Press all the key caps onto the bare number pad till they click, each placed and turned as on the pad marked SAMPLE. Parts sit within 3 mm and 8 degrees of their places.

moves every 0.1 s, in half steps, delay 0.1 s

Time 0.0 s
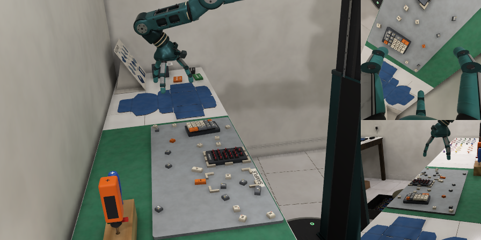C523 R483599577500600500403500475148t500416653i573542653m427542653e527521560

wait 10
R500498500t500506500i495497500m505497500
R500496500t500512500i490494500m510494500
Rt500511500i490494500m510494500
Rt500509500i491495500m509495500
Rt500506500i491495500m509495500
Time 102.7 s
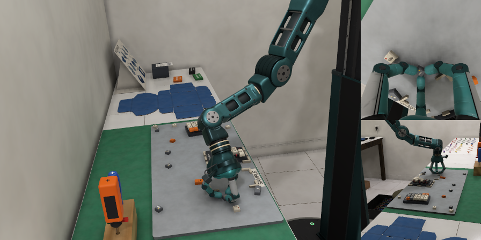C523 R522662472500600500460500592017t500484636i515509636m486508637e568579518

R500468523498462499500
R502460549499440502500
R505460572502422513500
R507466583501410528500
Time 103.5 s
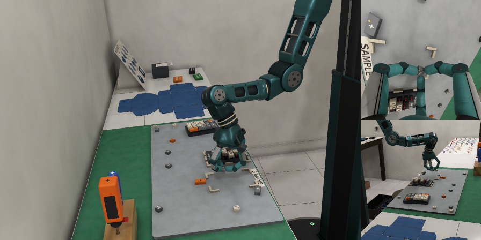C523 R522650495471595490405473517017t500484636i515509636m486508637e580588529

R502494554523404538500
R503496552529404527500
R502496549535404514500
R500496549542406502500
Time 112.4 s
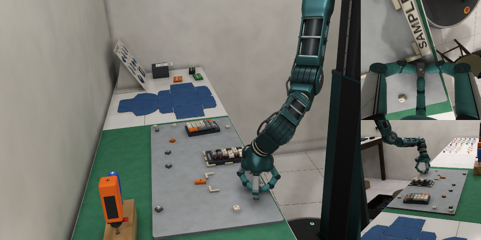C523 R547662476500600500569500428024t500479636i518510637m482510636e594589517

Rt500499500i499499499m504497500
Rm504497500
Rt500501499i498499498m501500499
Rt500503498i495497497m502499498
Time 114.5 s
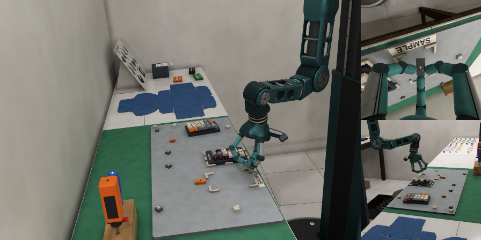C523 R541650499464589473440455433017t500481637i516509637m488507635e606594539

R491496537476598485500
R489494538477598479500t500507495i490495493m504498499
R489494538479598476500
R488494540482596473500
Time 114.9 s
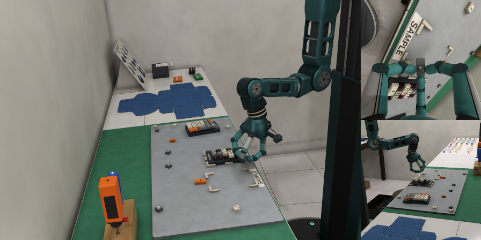C523 R540649507458589485410457497017t500481637i516509637m488507635e608594541

R489496545486596468500
R487496549487596464500
R483496554488594462500
R483498560490594463500
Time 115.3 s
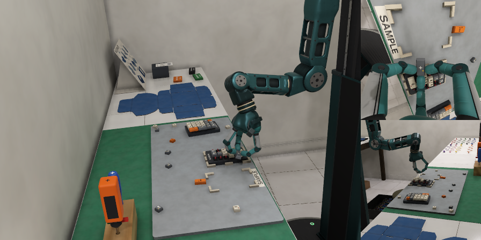C523 R537648516474596499424480561017t500481637i516509637m488507636e604594541

R481498566490596467500
R482500570491598476500
R483504568493598483500
R488506559498590493500
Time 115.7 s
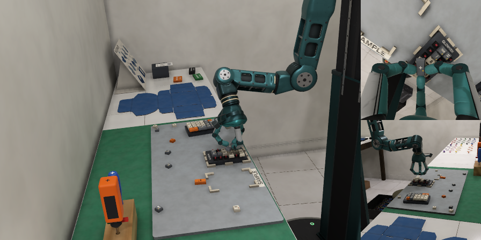C523 R534648530498600501479499598017t500481637i516509637m488507636e598593543

R490508547502578501500
R496508530503556503500
R499508516503536503500
R498506506501520503500m503499499
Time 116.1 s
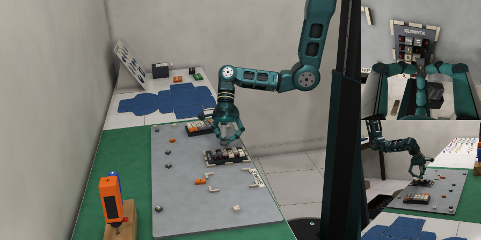C523 R532649540501600499534500594017t500481637i516509637m488507636e602594544

R499504502
R500502500502502501500
hold
hold
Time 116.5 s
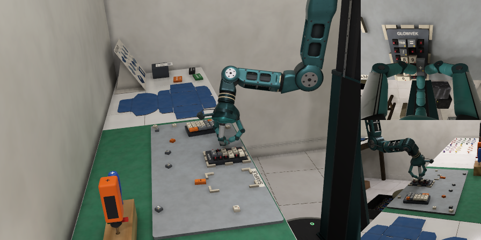C523 R532650541500600500543500590017t500481637i516509637m488507636e604594543

hold
hold
R504510501
R508520503498498499500
R506526502
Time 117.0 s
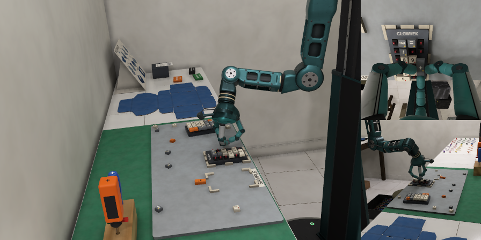C523 R532651541500600501542499591017t500481637i516509637m488507636e604594543

R502524501
R500516500
Rt500505497i492496495m502499499
R500504500t500502499i497498498m501500499
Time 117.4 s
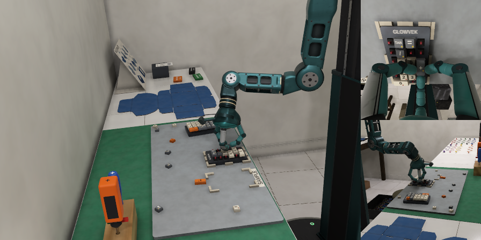C523 R533655541500600500542500591017t500481636i516509637m488507636e604594543

Rt500499501i501500500m499500500
Rt500498501i501501500m499501500
Rt500497501i502501500m498501500
Rm498501500
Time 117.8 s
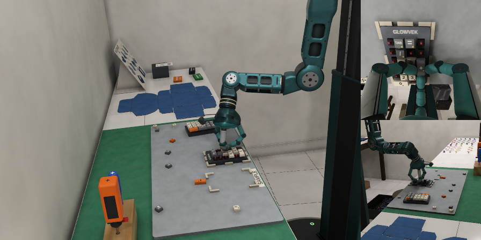C523 R533655541500600500542500591018t500482636i516510638m488507636e604594543

hold
R500496500t500496502
R498490499
R488488498m499501500
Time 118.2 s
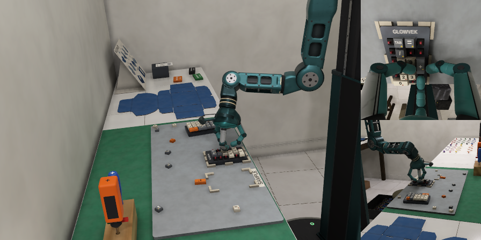C523 R533655541500600500542500591022t500478637i518510638m486508636e604594543

R480490495t500502500i499500499m497502500
R484494497
Rt500503499m498501500
hold
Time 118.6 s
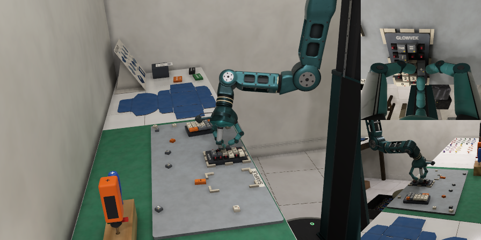C523 R530653540501600500542500591023t500479637i517510637m483510636e602594544

hold
Rt500505500i495497500m504498500
hold
R500502500m504498500
R500504500t500504500i495497500m504497500
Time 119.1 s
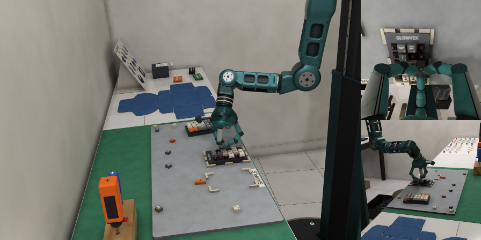C523 R530653540500600500542500591015t500484636i514508637m486508637e602594544

R500504500t500504500m504497500
R500506500t500504500
R500510500t500501499i497498498m503498498
R500514500t500501500i499499500m501499500
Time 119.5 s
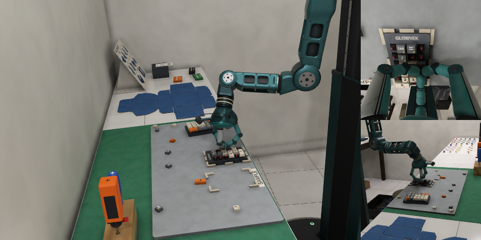C523 R530655540500600500542500591006t500489636i510506637m490506637e602594544

R500514500t500501500
R500516500t500501500i498499500m501499500
Rt500502499i496498498m503498498
Rt500504498i494496496m506497496
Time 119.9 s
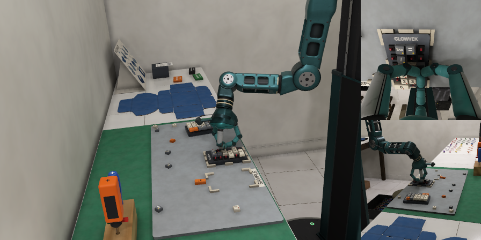C523 R530656540500600500542500591003t500490635i508505635m492505635e602594544

hold
hold
R506500515500500500500
R509486535500502500500m505497498
